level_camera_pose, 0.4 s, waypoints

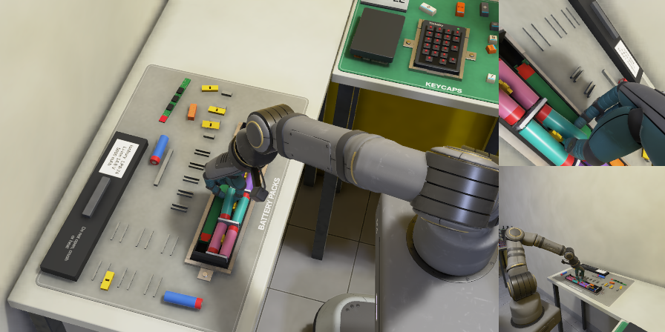R -17 1022 717, 21 98 2, -93 19 32, 5, tips 12 30 104, 13 57 105, 6 38 53. Base. Camera 1049, 1 80 61, 100 -1 0
R496756429521598502407519532005t500500500i500500500m500500500 B500500500

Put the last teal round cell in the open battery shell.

R499753430493600502404493527011t501493500m500499504
